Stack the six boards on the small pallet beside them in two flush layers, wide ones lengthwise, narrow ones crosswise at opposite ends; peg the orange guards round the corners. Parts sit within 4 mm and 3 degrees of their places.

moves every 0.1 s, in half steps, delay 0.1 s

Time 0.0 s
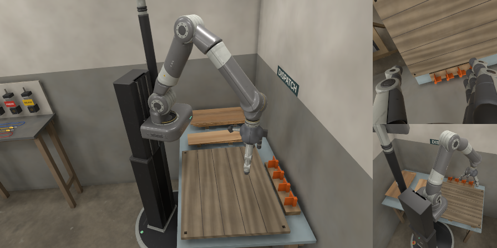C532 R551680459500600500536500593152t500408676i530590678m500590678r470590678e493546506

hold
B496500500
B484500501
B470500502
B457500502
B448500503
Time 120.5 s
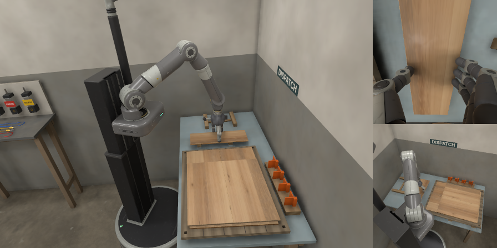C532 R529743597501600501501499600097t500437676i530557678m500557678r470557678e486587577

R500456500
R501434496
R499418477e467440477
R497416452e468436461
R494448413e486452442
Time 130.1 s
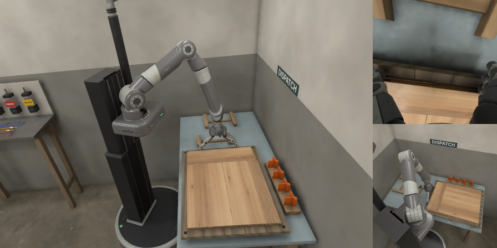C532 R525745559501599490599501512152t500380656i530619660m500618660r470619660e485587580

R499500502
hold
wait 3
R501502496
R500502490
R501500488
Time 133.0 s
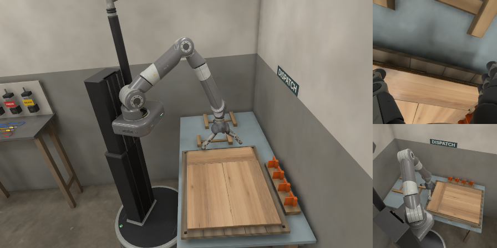C532 R532736555505599487596499529152t500380656i530619660m500618660r470619660e483582579

R544454467495472497500
R536462472495478497500e492482490
R526470479495484497500
R518480488497488498500
R513488492498492499500
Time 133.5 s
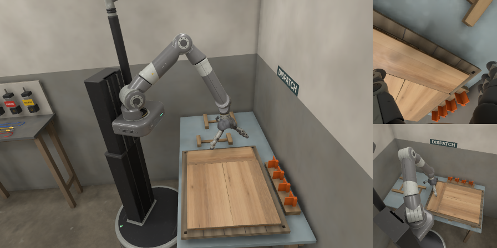C532 R541726548510598485588498547152t500380656i530619660m500618660r470619660e481577575

hold
R501498498
hold
hold
hold
Rt500504503i500501500m500496503r500501500
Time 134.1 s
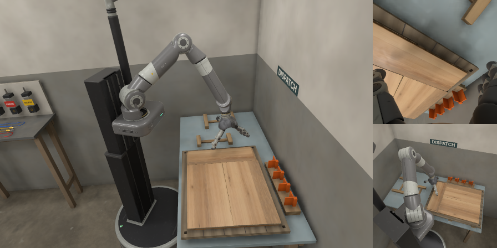C532 R542726548511598485588498548152t500380656i530619660m500618660r470619660e481576574

Rt500512510i500502499m500487509r500502499
Rt500521517i500500501m500478515r500503499
Rt500524517i500504498m500476515r500500501
Rt500519513r500500501
Rt500512507i500504498r500502499
R500500500r500504497
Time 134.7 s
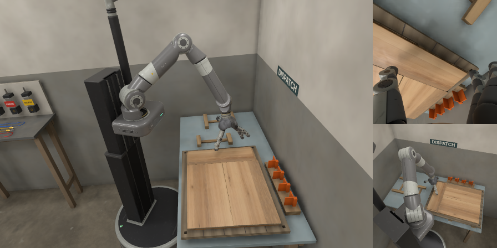C532 R542726548511598485588498548152t500403674i530624657m500593677r470621660e481576574

hold
Rt500502500m500499499r500501499
Rt500493496m500492502
Rt500510504m500482506
Rt500528509m500482505
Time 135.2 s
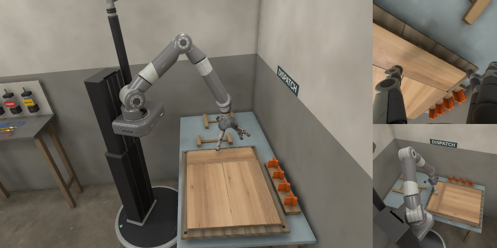C532 R542726548511598485588498548152t500406675i530623659m500587678r470624657e481576575

Rt500528510m500482505
Rt500526507m500482503
Rt500518503m500482502
Rm500481502
Rt500510501m500482501
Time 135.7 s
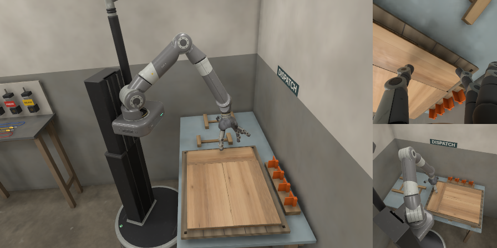C532 R542726548511598485588498548097t500438685i530623659m500559685r470624657e481576575

Rt500510500m500482500
Rt500510499m500484499
Rt500510499m500488499
Rt500511498m500491498
Rt500512498m500494498
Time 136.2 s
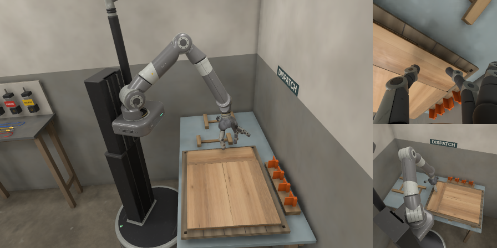C532 R542726548511598485588498548061t500451685i530623659m500535685r470624657e481576575

R505500496501496498500t500511497m500495498
R511498491499492497500t500511496m500495497
R521496483497486498500t500510496m500495498
R533494476497480498500t500510495m500495497
R545494466496472495500t500509495m500495497
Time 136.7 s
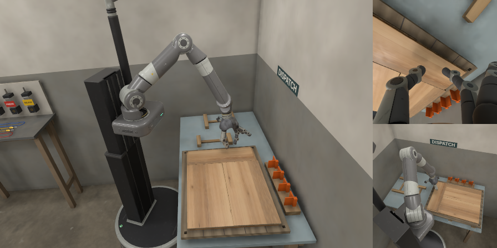C532 R547725544514598484582497557035t500469679i530623659m500526681r470624657e483576571

R556492456496464492500
R569490448495454489500t500504498
R578488439496450488500
R583488435497448486500e523504395
R583488435499446487500e521510391
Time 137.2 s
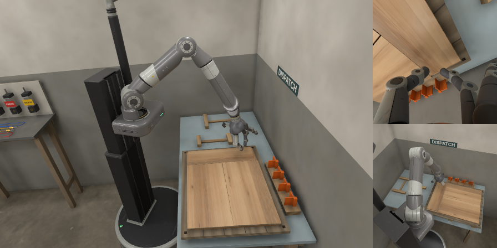C532 R564723531527596488555495584024t500475676i530623659m500522678r470624657e489577550

R582488437500448486500e518518381
R582488437502450487500e512524375
R575490440503452488500e507532379
R568488447503458488500e501536385
R551500460504468491500e501540406
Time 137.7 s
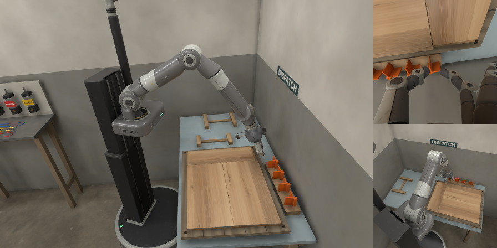C532 R586720515539592504509491599024t500475676i530623659m500522678r470624657e493585519

R535518473503478492500
R518528488503488495500
R507526497
R500514500
R498506503
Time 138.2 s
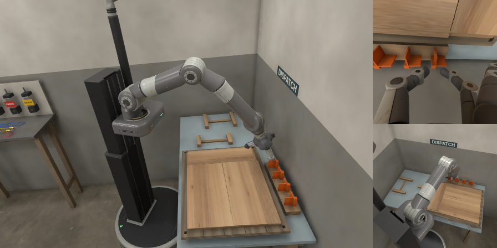C532 R593724510542590512494489599024t500475676i530623659m500522678r470624657e494593510

hold
hold
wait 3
R502508501m500499500
R505518503t500506498i500501499m500491497r500498502
R511532505t500503500i500502498m500497500r500501500
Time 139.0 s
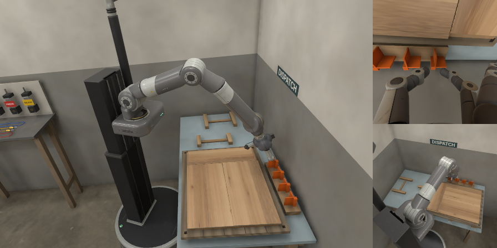C532 R593727511542590512494489599022t500476676i530623659m500521678r470624657e495595509

R517542507498500499500t500507498i500500499m500490497r500498502
R516546508t500500501i500502498m500502501r500501499
R517538507i500504496
R512526503i500503497
R508518503i500503497
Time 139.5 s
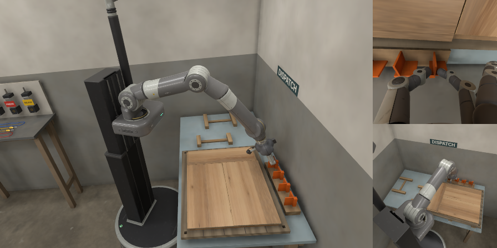C532 R597737512542590512494490599016t500479676i530621660m500518677r470622659e499605511

R503510502i500503497
Ri500503497
hold
Ri500503497
Rt500505500i500506494m500497501
Rm500496501
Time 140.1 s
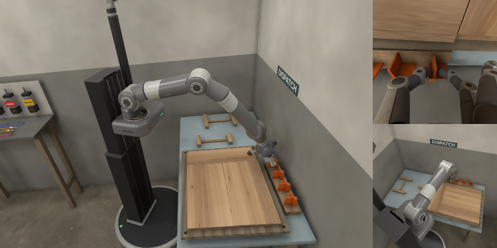C532 R598738513542590511494490599017t500479676i530618663m500519678r470622659e499606511

Rt500506500m500495500
Rt500506500m500494500
Rt500505500m500494500
Rt500506500m500494500
Rt500506500m500494500
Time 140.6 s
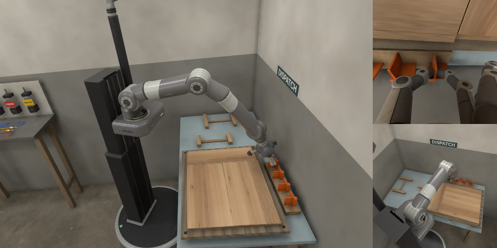C532 R598738512542590511494490599002t500486676i530619662m500512679r470622659e499606511

Rt500510495i500504496m500484492r500501499
Rt500519489i500501499m500469482r500497502
Rt500527483i500497503m500458471r500494505
Ri500495504m500460473r500492506
R499498502t500529484i500494504m500460474r500494504
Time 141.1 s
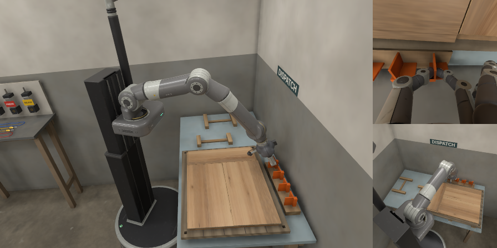C532 R598738512542590511495490599000t500488675i530615665m500509677r470614666e499606511

R499490502i500494504r500496503
R500478500i500495504r500499501
R500460500i500493504r500501499
R500446500
R497426501
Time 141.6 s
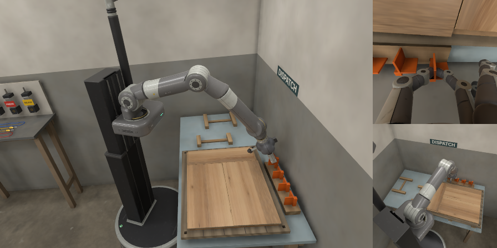C532 R598730513542590511495490599000t500488675i530605672m500509678r470608670e498600512

R493414503501506503500t500528485i500495503r500497502
R465428512501526503500i500495503r500495503
R437454525502546501500
R421478531502556501500
R419492527499560502500
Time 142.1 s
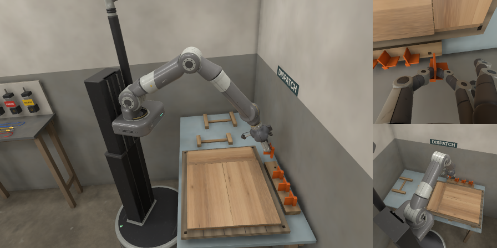C532 R586715517543590500523489597000t500488675i530599675m500509678r470603673e491579527

R420500528499560502500r500498501
R426500527499556502500
R427500525501554503500e477492627
R428500524499554502500r500498501e472500623
R427502525499556502500
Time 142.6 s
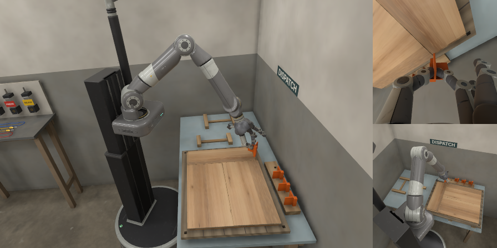C532 R565715524537591479569488571000t500488675i530599675m500509678r470601674e484573560

R426500527500556500500e464516623
R426500527500556500500e459520613
R419500527499564502500e456524608
R405500532499572502500e447530609
R396500536500578500500
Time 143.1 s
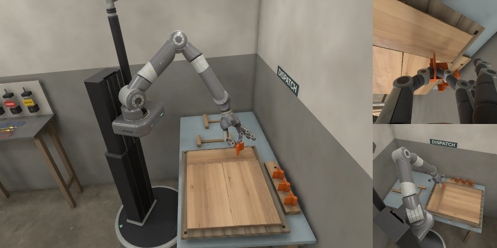C532 R543714531520591464597487521000t500488675i530599675m500509678r470600674e472577589

R386502539500586500500
R384500539499590502500
R384500539497590501500
R382502538498590499500
R382502538500590500500e461522539
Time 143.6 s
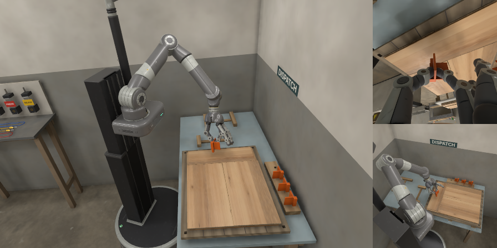C532 R510714542489591461580485442000t500488675i530599675m500509678r470600674e457585609

R386500536500588500500e468514529
R395500533500580500500e476508518
R406500528500572500500
R418502524499562502500
R434506518501550503500
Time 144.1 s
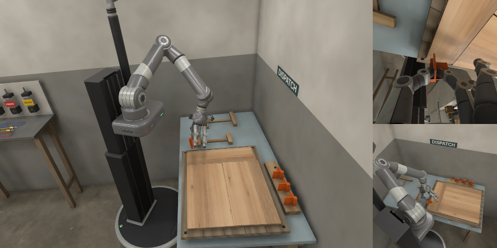C532 R483715551467592477522484404000t500488675i530599675m500509678r470600674e449586615

R455520513501534503500
R474530506500520500500
R489528502500510500500
R497520501
R501510498
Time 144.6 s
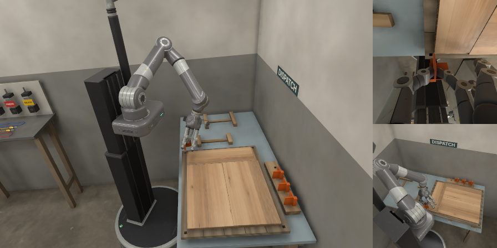C532 R476721553463591484504485401000t500488675i530599675m500509678r470600674e451590616

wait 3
R500500500
hold
hold
R498506499502502501500
R498514499502504501500
R499522497502508501500
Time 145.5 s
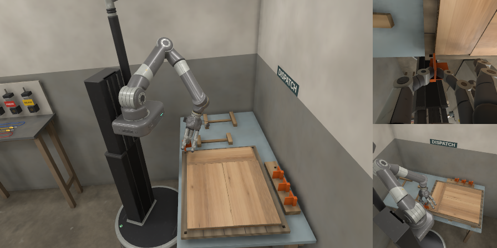C532 R476722553462591485503485401000t500488675i530599675m500509678r470600674e453591615

R501526498503508502500e524526500
R499524497e519524501
R498522499500502500500
R498518499
R500516500
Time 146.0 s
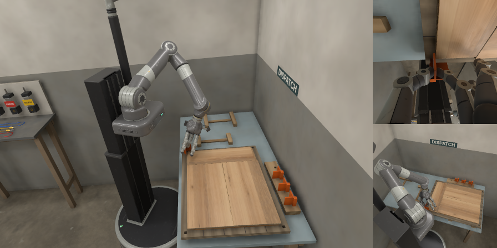C532 R475729553461591488499486401000t500488675i530599675m500509678r470600674e458597615

R503516499503500502500
R503516495507500505500
R505514493507500507500
R505512496507500507500
hold
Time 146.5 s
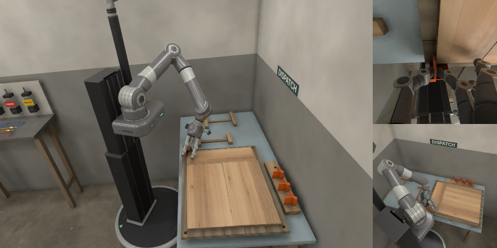C532 R476733552457590492500490400000t500488675i530599675m500509678r470600674e465600612

hold
hold
Rt500514493m500478489r500499500
Rt500499500m500499500r500499500
Rt500498500m500501500r500501500
Rt500497500m500502500r500501500
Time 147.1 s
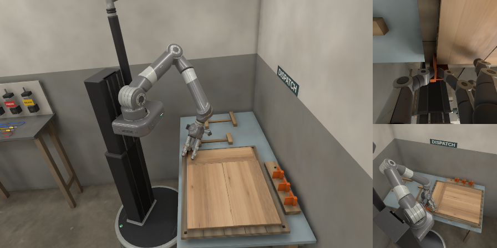C532 R477733552456590493500492400001t500487676i530599675m500511678r470600674e465600611

Rt500497500m500503500
Rt500492500i500507496m500507500r500506496
Rt500489500i500514491m500511500r500513492
Rt500491500i500515491m500509500r500518488
Rt500495500i500514490m500505500r500516488
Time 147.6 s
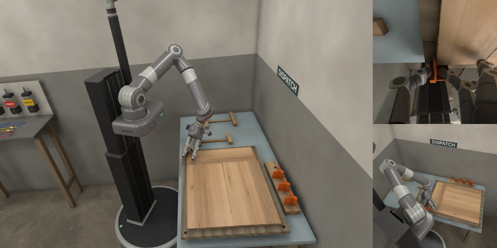C532 R477733552456590493500492400021t500477676i530610668m500521678r470612667e465600612

Ri500513490r500511491
R501498498i500510492r500505496
R501496498i500507494r500505496
R506486499r500505496
R514470500
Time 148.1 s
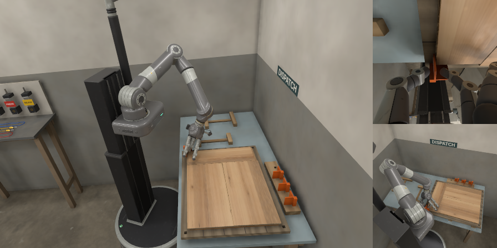C532 R477732552456590493500492400024t500476676i530623659m500523678r470622659e465599611

R517450500i500503497
R514426500r500502498
R524424492500488500500r500501499
R545442477499466502500e486470493
R569468462499444502500e501494496
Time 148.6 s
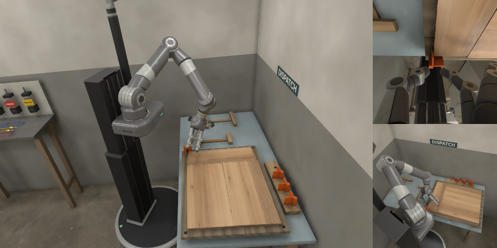C532 R484715550458590488511492401024t500476676i530622659m500523678r470625657e460587608

R589490454499426502500e514506493
R599502447500416500500e521510490
R605506441500410500500
R607508440498408499500
R608506438499408497500
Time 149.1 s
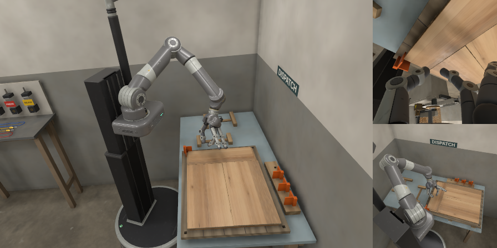C532 R515715533481590460583492445024t500476676i530622659m500523678r470625657e466588604

R608506438499408497500
R607506435501406496500
R602506439501410496500
R590504445499420497500
R583504450501428498500e543468398
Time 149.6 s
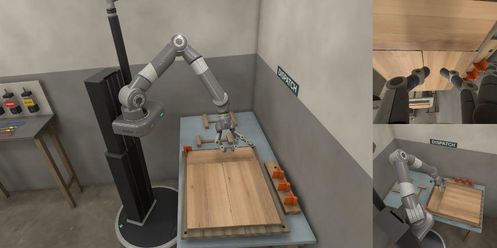C532 R541716518514590458598492516024t500476676i530622659m500523678r470625657e478580585

R573504457502438497500e538474398
R560504461502448497500e532478400
R555504465501452498500e527480393
R555504465501452498500e523482380
R555502465502454497500e518486374
